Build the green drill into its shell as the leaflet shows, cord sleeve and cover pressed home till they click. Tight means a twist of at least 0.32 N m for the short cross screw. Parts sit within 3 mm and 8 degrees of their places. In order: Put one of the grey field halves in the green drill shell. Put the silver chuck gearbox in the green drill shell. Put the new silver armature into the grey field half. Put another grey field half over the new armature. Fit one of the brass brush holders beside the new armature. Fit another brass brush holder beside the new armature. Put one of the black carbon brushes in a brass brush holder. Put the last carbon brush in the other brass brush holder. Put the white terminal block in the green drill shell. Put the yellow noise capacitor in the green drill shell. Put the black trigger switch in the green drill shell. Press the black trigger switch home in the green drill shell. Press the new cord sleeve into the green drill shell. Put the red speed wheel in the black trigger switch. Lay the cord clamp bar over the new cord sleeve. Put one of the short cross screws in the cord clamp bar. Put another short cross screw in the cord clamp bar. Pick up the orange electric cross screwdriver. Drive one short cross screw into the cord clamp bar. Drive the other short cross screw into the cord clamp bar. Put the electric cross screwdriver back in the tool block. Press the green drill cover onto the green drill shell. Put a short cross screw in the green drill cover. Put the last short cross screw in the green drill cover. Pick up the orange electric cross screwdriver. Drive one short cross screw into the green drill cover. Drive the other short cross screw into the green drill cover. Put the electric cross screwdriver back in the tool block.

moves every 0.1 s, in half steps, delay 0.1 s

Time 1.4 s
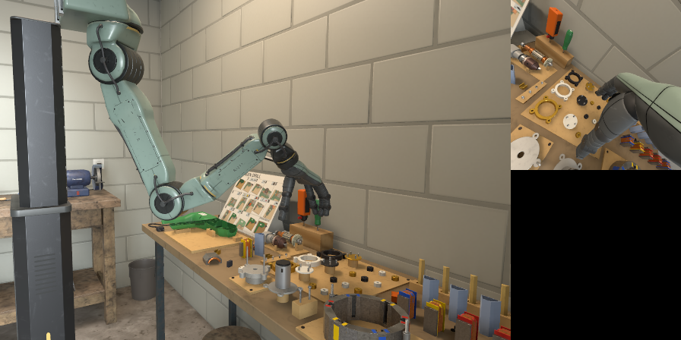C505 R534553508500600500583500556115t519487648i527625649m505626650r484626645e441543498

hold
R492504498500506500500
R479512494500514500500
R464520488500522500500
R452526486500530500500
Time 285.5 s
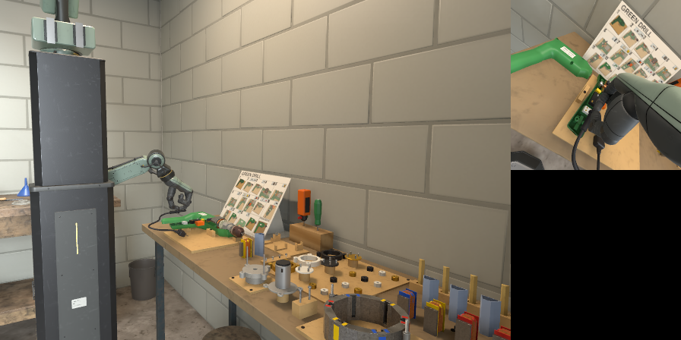C505 R414581639493600496581508558000t522547629i525565631m508554576r487551567e315544603

R476536487494498509500
R489530494497498504500t503521485
R496516499
hold
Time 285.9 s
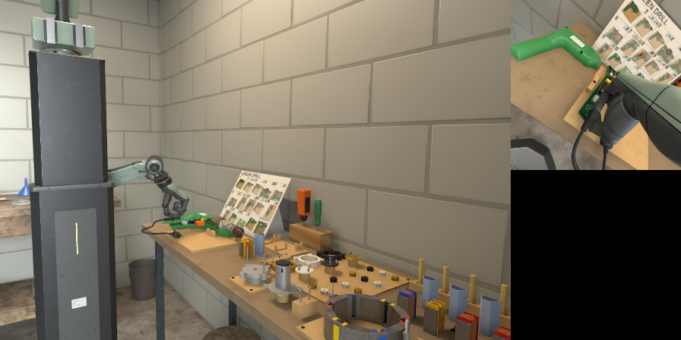C505 R409588636488599493579514559000t522547629i525565631m508554576r487551567e312544602

R500500500
hold
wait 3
R502512500
R504522499498498502500
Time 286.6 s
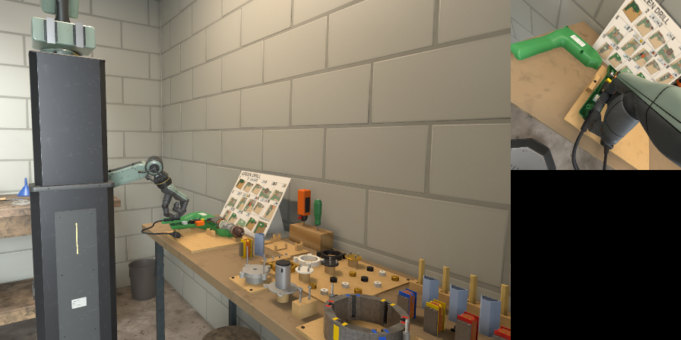C505 R409589636489599493580513559000t522547629i525565631m508554576r487551567e312544602

R502524498
R502522500500498500500
R500520500
R498518500
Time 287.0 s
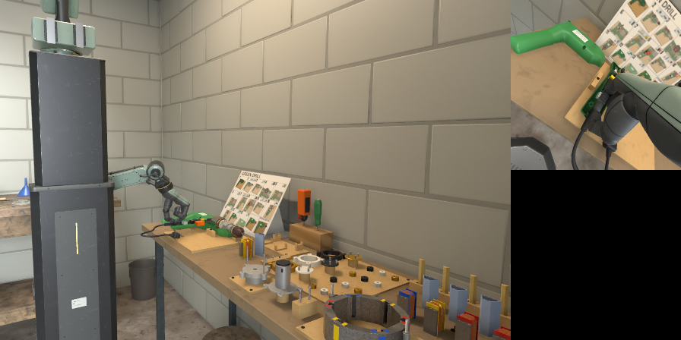C505 R410594636488599492579514560000t522547629i525564631m508554576r487551567e312544602

R498522500
R498530500i504481487
R498532500t503521487i504481487
R496534499
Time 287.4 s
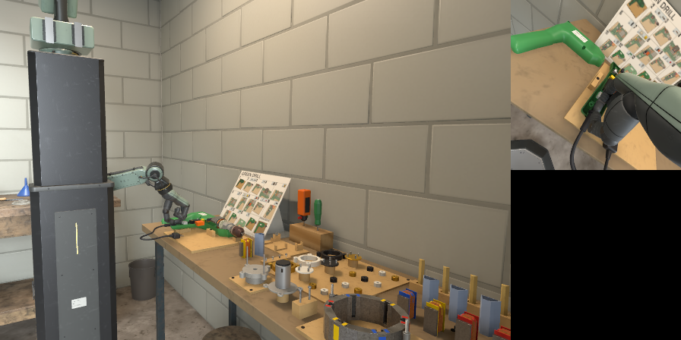C505 R410595636490599493579512560000t523545628i525563629m508554576r487551567e312544602

R496534499
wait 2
R496528499
R496522499
R496512499
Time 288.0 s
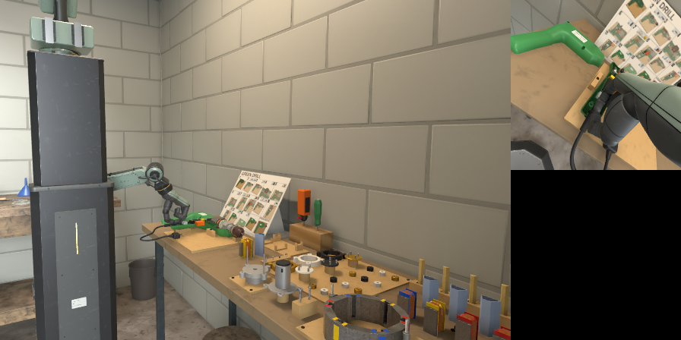C505 R411595636490599494579512560000t523545628i526563629m508554576r487551567e312544602

R496502499
R496496499
R496494499
R498492500
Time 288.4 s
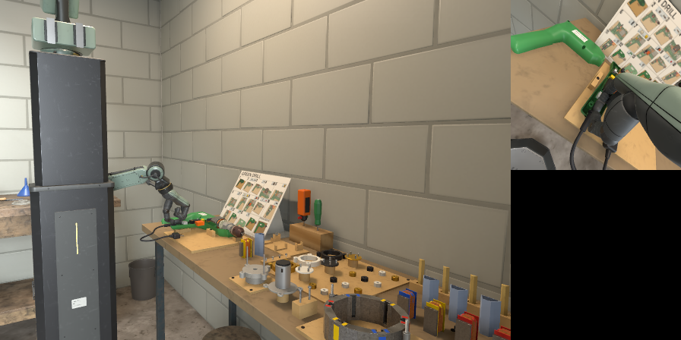C505 R410594636488599493579514560000t523546629i525564630m508554576r487551567e312544602

R498494500i504480486
hold
hold
R498498500t501511494i502489493
R498500500t501500500i500499500
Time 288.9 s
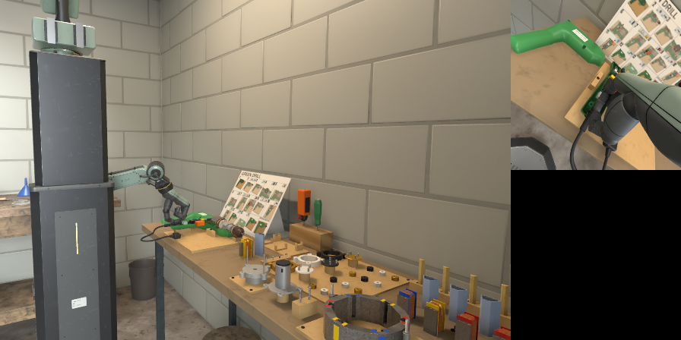C505 R410594636488599492579514560000t522547629i525564631m508554576r487551567e312544602

Rt500499500i500501500
R498498500
R498494500t500498500i500502500
R500488500t500498500
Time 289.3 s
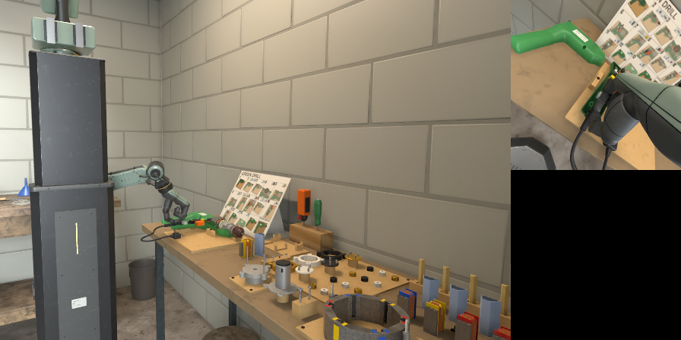C505 R410594636488599492579514560000t522546629i525565631m508554576r487551567e312544602

R500486500t500495500i499505500m500499503r500499502
R500486500t500494499i499507499m500498508r500499506
R500490500t500496499m500498509r500498509
Rm500499508r500498508
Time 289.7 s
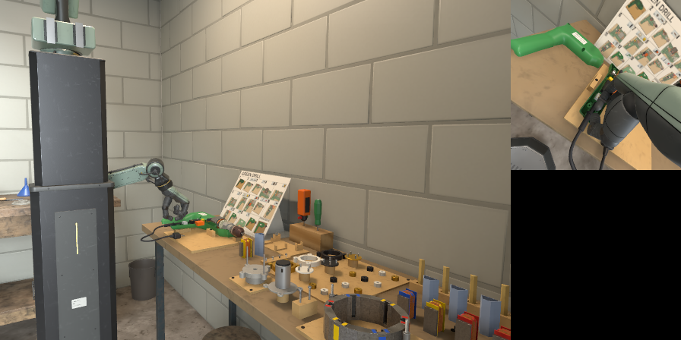C505 R410591636488599492579514560002t522541629i524571631m508552581r487550571e313544602

Rm500500503r500499506
R500500500m500500503
R500498500m500500503r500500502
R500484500
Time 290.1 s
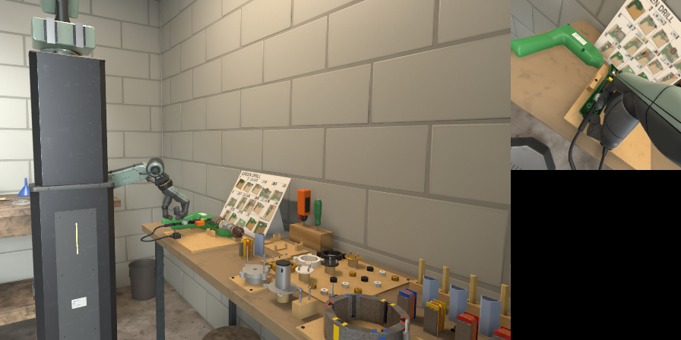C505 R410590636488599492579514560004t522540628i524573630m508552587r487549579e313544602

R500466502m500501502r500500501
R491450512500494498500
R476440528502488498500t500498500i500502500
R456450552504480499500t500494500i499505500
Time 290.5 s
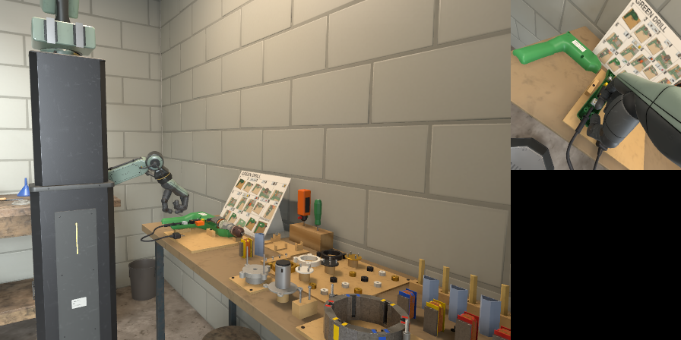C505 R409582638490599492577513563004t522540628i524573630m508552590r487549580e313544602

R442462572506474499500t500491502i499508500
R435468578506470499500t500489502i499510500
R435470578506470499500t500489502i499511500
R434470580508470502500t499489503i498511504
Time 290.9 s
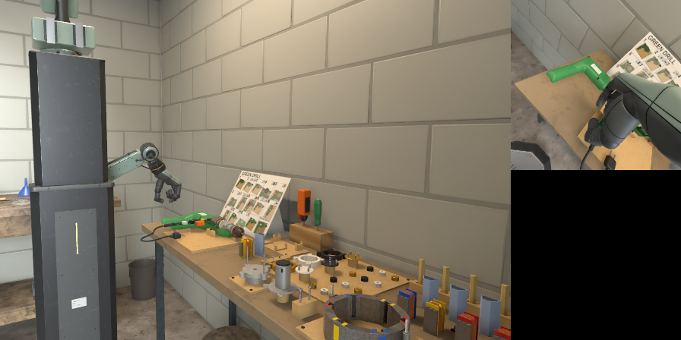C505 R396573653493600494563509577020t522529630i523583630m508553590r487549580e310544602

R434470580508470502500t496489509i497510509
R434470580508470502500t496490513i498509513
R434470580510470502500t499491514i499506514
R434468580510468502500t502492509i500509510
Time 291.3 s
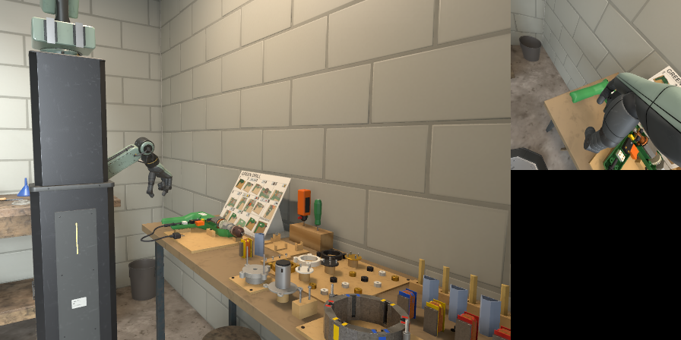C505 R382566671494600497544505590041t518515642i520597643m508553590r487549580e310544601

R437468579507468504500t502489505i500511505
R436468581507470504500t501489501i500512501
R436470581509470504500t500488500i500511500
R434470580509470504500t499488500i500511500
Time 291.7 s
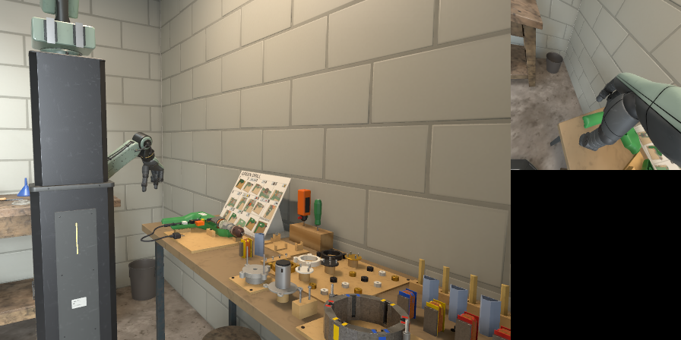C505 R367559688493600500522501598060t520502649i520611650m508553590r487549580e314544605

R436468581507470504500t499490500i500509500
R439468579507470504500
R442472574507472506500
R455478558507480506500
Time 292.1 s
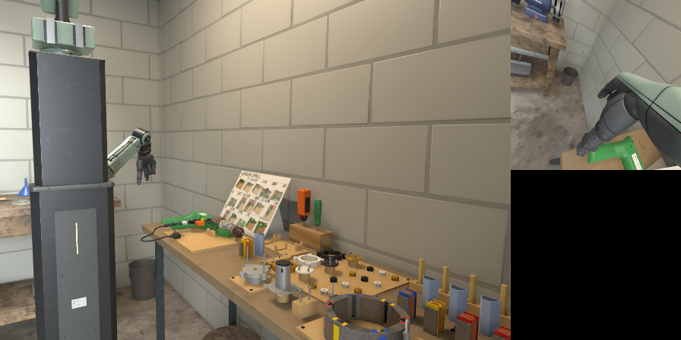C505 R353552706491600503499497600077t519491649i520621649m508553590r487549580e320543614

R472486537505488503500
R486494518
R495498505502498500500
hold
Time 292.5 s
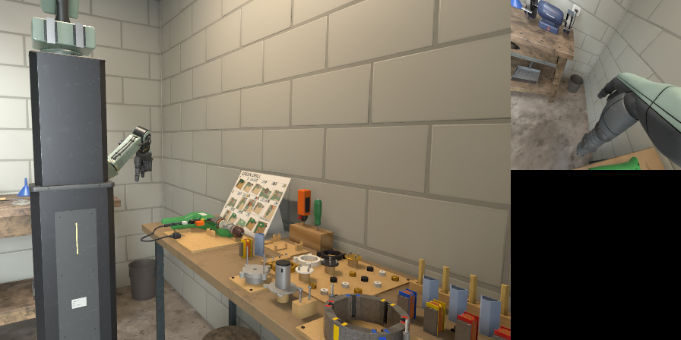C505 R348550713489599505491494599077t519491649i520622649m508553590r487549580e322542620

hold
hold
hold
B499500500
B497500500
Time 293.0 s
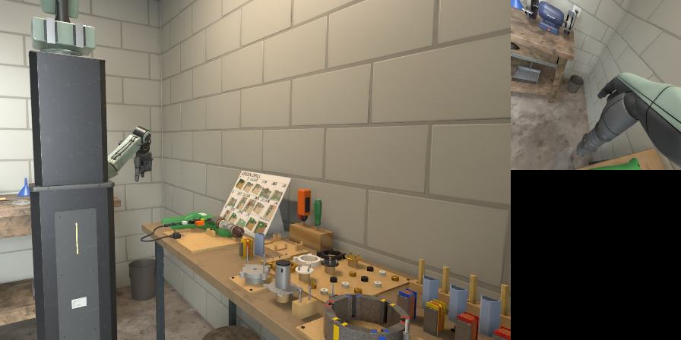C505 R347550713489599505491494599077t519491649i520622649m508553590r487549580e322542620

B493500500
B490500500
B486500500
B483500500
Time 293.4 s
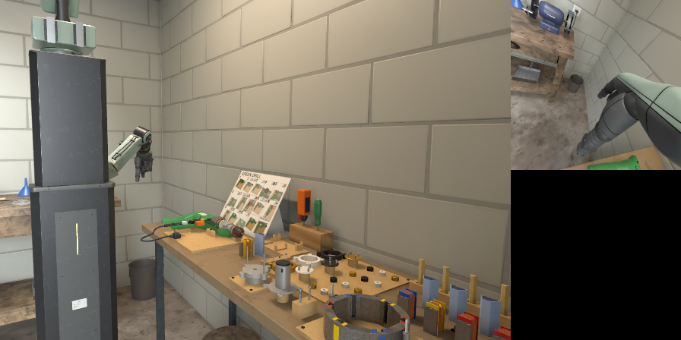C505 R349550710489599505491494599077t519491649i520622649m508553590r487549580e324542617

B479500500
B476500500
B473500500
B470500500
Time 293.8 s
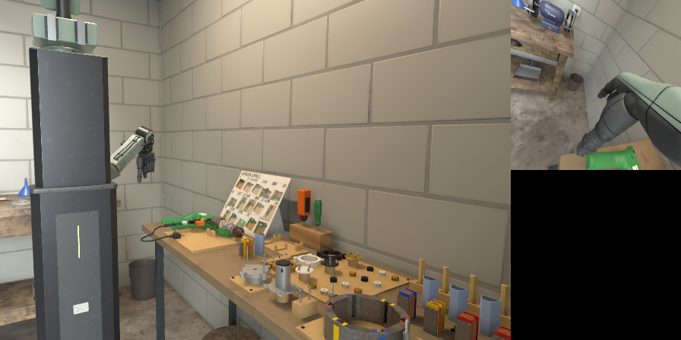C505 R355550702489599505491494599077t519491649i520622649m508553590r487549580e329542610

B466500500
B463500500
B461500499
B458500499
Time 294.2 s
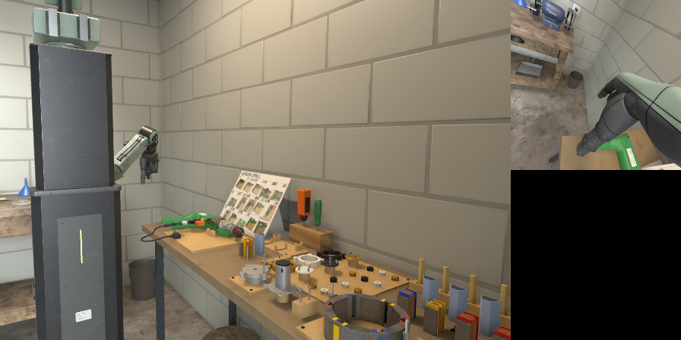C505 R363550689489599505491494599077t519491649i520622649m508553590r487549580e337542598

B455500500
B453500500
B450500500
B448500500
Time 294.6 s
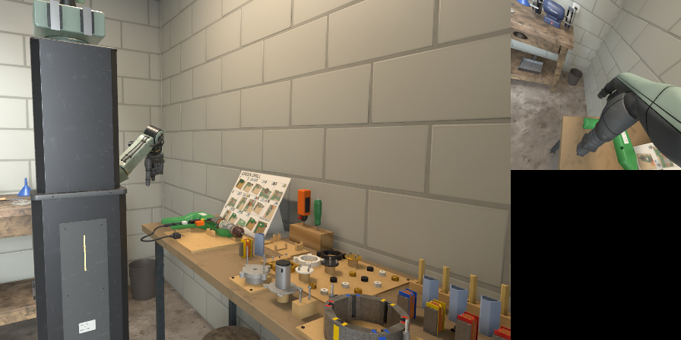C505 R375550672489599505491494599077t519491649i520622649m508553590r487549580e348542581

B446500500
B444500499
B442500499
B440500500
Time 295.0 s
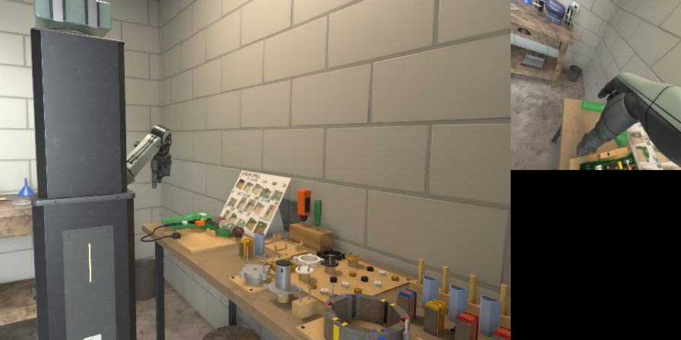C505 R388550652489599505491494599077t519491649i520622649m508553590r487549580e361542561

B438500500
B437500500
B436500500
B436500500
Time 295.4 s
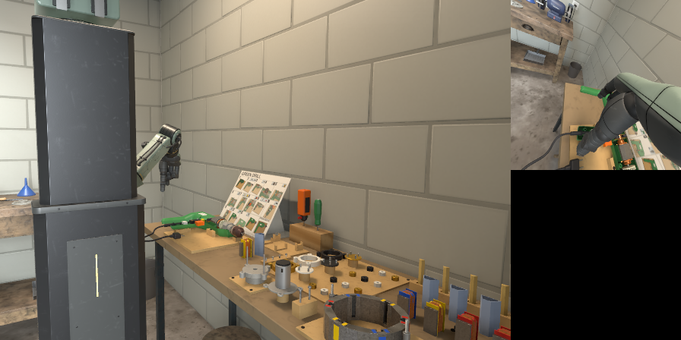C505 R404550628489599505491494599077t519491649i520622649m508553590r487549580e376542538

B435500499
B434500499
B433500500
B433500500
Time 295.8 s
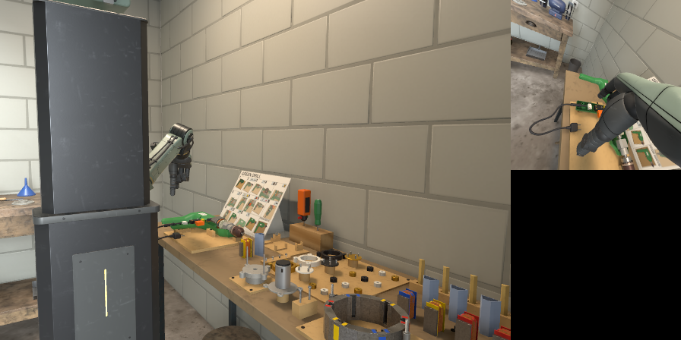C505 R420550604489599505492494599077t519491649i520622649m508553590r487549580e393542514

B433500500
B433500499
B434500499
B435500500
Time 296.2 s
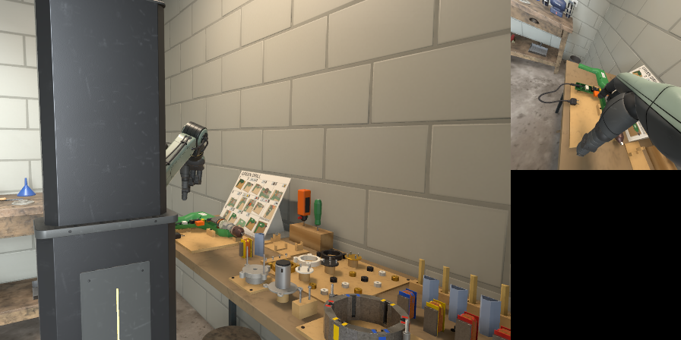C505 R437550579489599505492494599077t519491649i520622649m508553590r487549580e409542489

B435500500
B435500500
B436500500
B438500500
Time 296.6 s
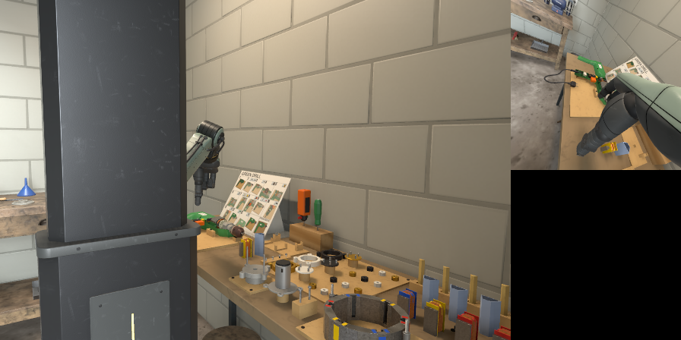C505 R453550555489599505492494599077t519491649i520622649m508553590r487549580e425542465

B439500499
R500500502 B440500499
B443500500
B445500500
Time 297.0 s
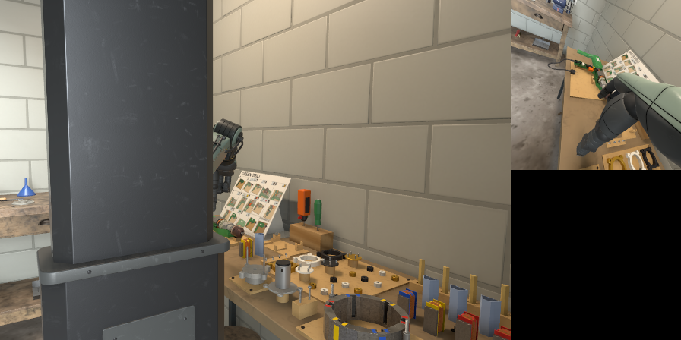C505 R468550532489599505492494599077t519491649i520622649m508553590r487549580e440542442

B446500500
B448500500
B451500500
B454500499
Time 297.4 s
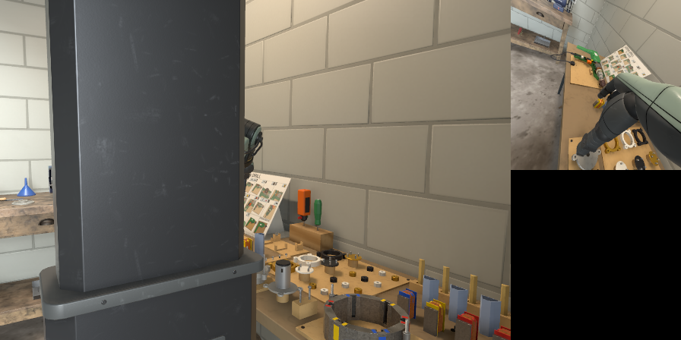C505 R481550513489599505492494599077t519491649i520622649m508553590r487549580e454542422

B456500499
B458500500
B461500500
B464500500
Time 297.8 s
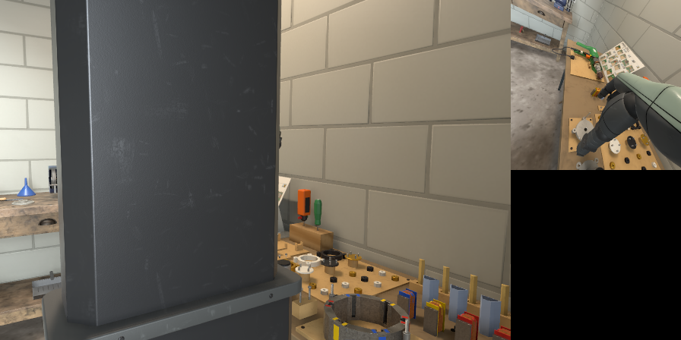C505 R492550496489599505492494599077t519491649i520622649m508553590r487549580e465542405

B467500500
B471500500
B474500500
B477500500
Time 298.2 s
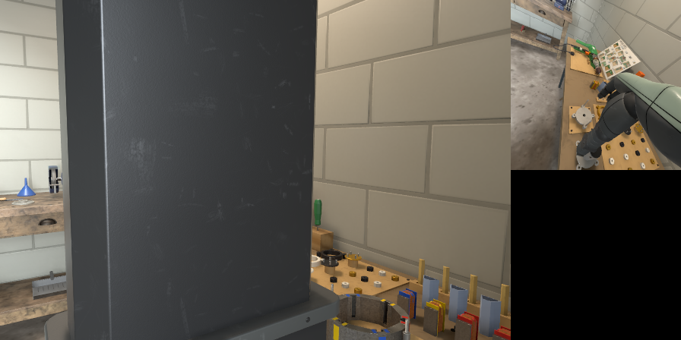C505 R500550485489599506492494599077t519491649i520622649m508553590r487549580e473542393

B480500500
B484500500
B487500500
B491500500
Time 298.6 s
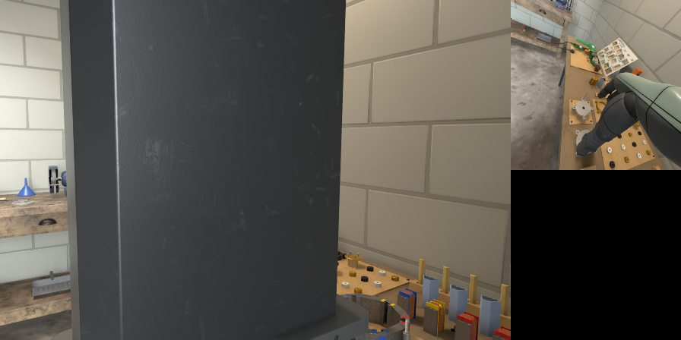C505 R504550478489599506492494599077t519491649i520622649m508553590r487549580e478542385

B494500500
hold
B499500497
B500500491
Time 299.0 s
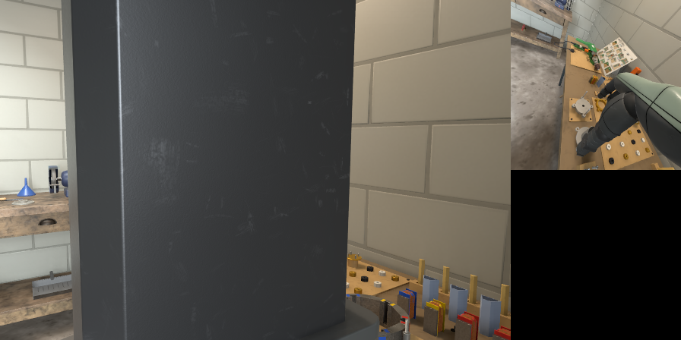C505 R506550476489599505492494599077t519491649i520622649m508553590r487549580e479542383

B500500484
B500500477
R502500498 B500500471
B500500465
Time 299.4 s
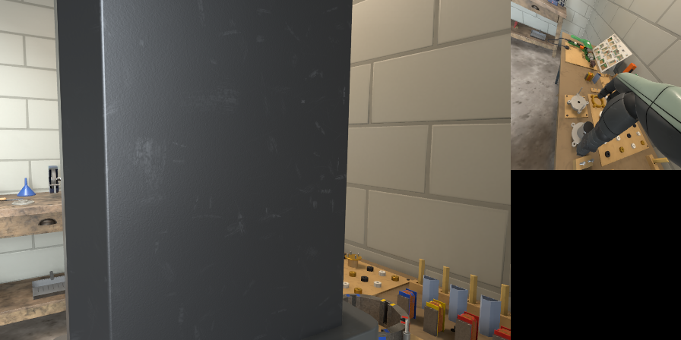C505 R513550474489599506498494600077t519491649i520622649m508553590r487549580e481542383

B500500459
B500500454
B500500449
B500500445
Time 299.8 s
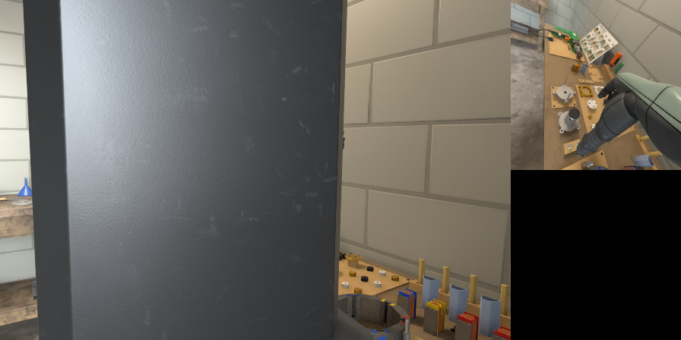C505 R529550469490599507511494599077t519491649i520622649m508553590r487549580e485542382

B500500442
B500500439
B500500436
R502500498 B500500434
